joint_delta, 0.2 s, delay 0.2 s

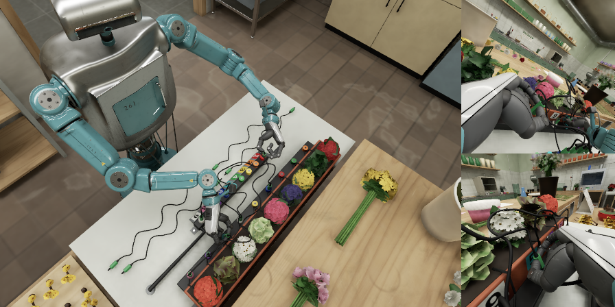R joints 56 1 -59 58 -16 -82 141, 676 -106 912, 70 12 -71, 24 -97 7, 1, tips 18 35 106, 20 57 108, 7 45 63. L joints 36 42 -30 87 106 -33 22, 587 174 1024, 9 -96 -26, -100 -8 -2, 1, tips 18 -35 106, 19 -57 108, 6 -45 63. Torso joints 337. Base. Camera 808 -325 1945, -30 40 -87, 74 67 5

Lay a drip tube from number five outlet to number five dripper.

R494496502496511478480499t501517490i502483489m500500500 L501500500500500500501499t502486493i503515490m500500500 B500500500
